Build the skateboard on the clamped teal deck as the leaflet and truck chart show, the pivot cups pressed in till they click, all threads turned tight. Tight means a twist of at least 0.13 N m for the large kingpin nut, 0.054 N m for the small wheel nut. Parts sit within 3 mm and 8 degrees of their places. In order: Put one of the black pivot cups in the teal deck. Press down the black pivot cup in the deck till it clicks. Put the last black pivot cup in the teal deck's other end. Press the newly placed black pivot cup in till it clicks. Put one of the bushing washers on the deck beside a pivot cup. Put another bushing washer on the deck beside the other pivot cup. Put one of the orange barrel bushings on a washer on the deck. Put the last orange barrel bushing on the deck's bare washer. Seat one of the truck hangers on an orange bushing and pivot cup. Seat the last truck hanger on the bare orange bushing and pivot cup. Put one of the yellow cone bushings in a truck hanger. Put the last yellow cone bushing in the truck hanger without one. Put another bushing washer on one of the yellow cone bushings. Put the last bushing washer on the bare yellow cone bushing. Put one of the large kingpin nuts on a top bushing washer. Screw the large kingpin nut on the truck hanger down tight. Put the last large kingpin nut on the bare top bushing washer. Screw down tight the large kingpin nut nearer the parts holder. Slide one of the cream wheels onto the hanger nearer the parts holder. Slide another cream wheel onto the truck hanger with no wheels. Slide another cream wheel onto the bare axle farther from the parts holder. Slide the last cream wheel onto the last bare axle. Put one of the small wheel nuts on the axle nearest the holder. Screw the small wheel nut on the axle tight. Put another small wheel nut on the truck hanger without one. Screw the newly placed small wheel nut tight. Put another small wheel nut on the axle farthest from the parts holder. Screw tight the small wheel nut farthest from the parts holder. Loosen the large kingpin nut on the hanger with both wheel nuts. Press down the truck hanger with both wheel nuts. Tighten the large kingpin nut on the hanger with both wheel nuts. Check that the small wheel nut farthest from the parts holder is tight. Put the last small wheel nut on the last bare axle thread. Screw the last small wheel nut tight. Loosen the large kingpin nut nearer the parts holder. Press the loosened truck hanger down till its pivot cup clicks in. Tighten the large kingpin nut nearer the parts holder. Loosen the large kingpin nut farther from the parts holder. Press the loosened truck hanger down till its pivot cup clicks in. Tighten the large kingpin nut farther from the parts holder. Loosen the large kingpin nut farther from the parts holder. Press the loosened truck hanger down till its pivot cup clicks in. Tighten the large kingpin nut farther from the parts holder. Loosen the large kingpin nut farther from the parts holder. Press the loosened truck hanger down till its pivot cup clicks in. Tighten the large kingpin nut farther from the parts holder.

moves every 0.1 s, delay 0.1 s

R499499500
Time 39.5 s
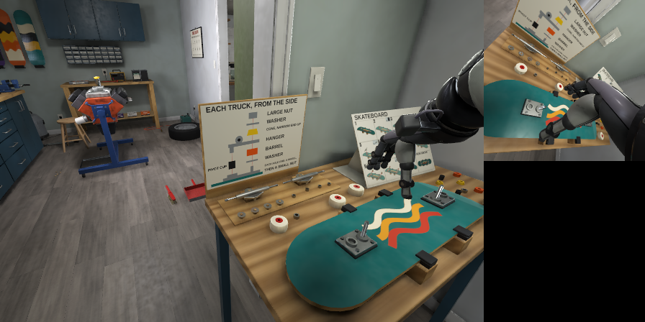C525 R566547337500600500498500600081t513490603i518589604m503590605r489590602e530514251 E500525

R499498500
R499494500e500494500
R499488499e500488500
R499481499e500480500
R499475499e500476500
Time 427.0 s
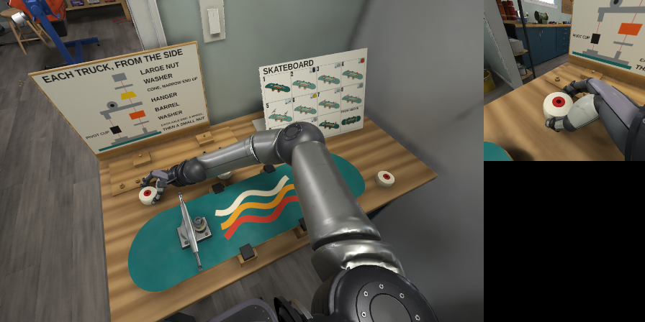C551 R429647335446571454435500576048t513508605i520568605m505569605r492534551e530578324 E475552

Rm500493498r500500498
hold
hold
Rr500501498
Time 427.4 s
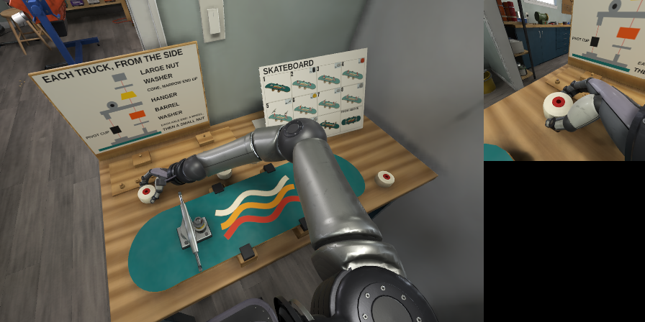C551 R429646335446571454435500576048t513508605i520568605m505569605r492534549e530576324 E475552

hold
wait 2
R502482498503499500500m500493499r500501499
R504466498508497500500
R510456497518494500500
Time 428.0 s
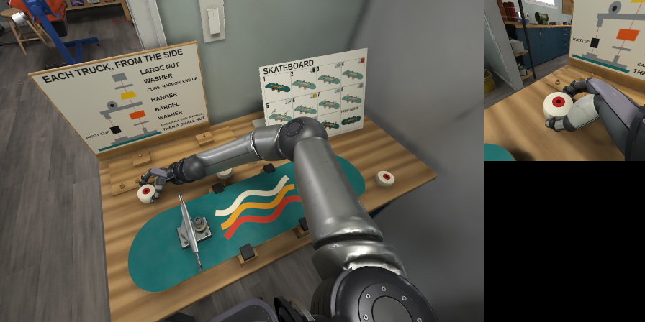C551 R430644335446571455435499576048t513508605i520568605m505569605r492536547e530575324 E475552

R515456496527491500500
R518459495533488500500e535485498
R519461496535487500500e534489497
R519466495536487500500e534491495
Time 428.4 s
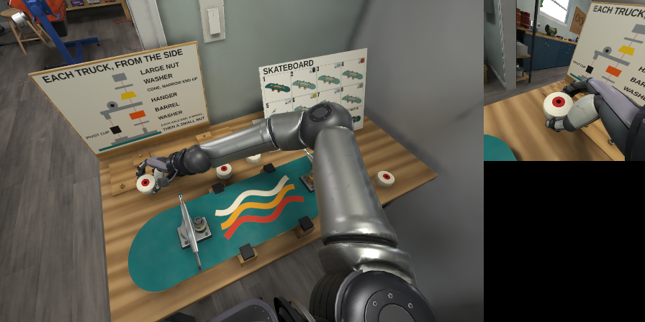C551 R435630335450582473428477565048t513508605i520568605m505569605r492536547e538567324 E475552

R520471495536487501500
R520479495536487501500
R520483495536487501500
R520488495536487500500
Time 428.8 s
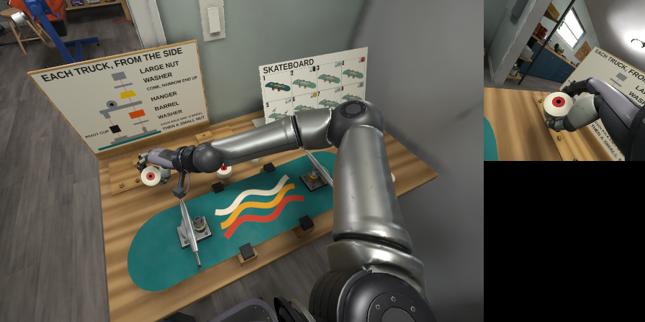C551 R441620335451587501420454539048t513508605i520568605m505569605r492536547e550565322 E475552

R520490495536487500500
R520492495536487500500
R520494496536487500500
R520497496536487500500
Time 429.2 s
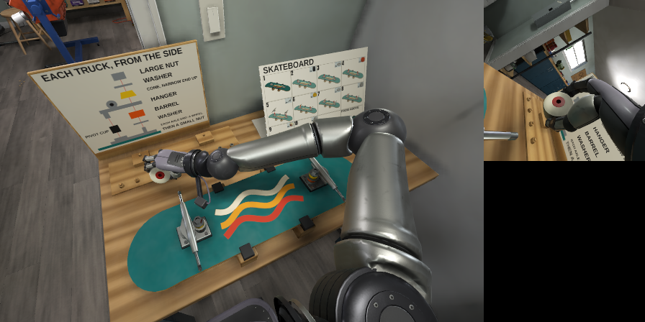C551 R448617334448580529417444505048t513508605i520568605m505569605r492536547e559567320 E475552

R519502496534488500500
R515510496528490500500
R511521497519493500500
R506533498511496500500e508539491
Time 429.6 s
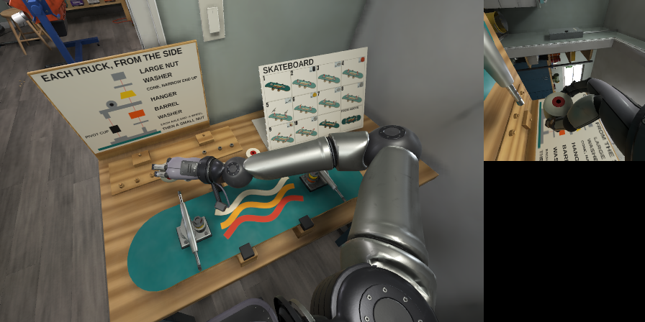C551 R454618334443565549419448474048t513508605i520568605m505569605r492536547e567573316 E475552

R503541499506498500500t500516498e503542491
R501533499
R500519499
hold
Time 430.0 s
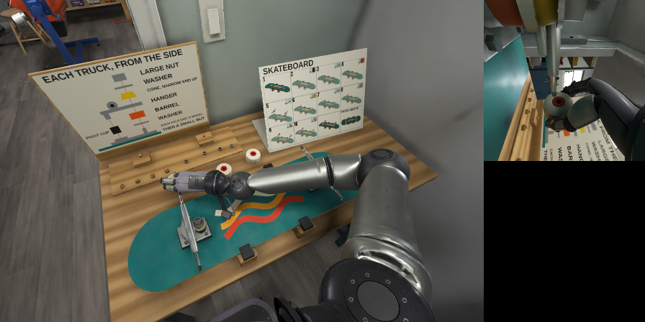C551 R455630334441562552419450468048t513508605i520568605m505569605r492536547e569587314 E475552

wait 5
R499499500
hold
hold
R499499499
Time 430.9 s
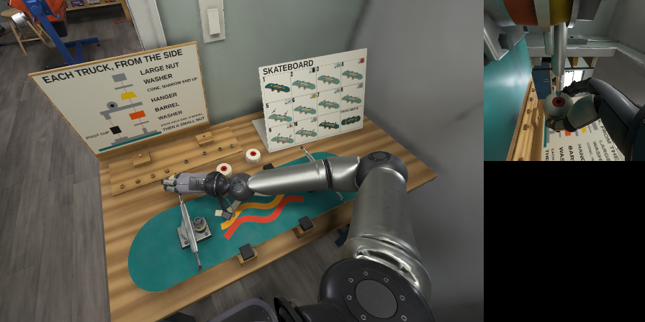C551 R455631334441562552419450468048t513508605i520568605m505569605r492536547e569588313 E475552

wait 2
R501499492
R502500487
R503500487
R502500491
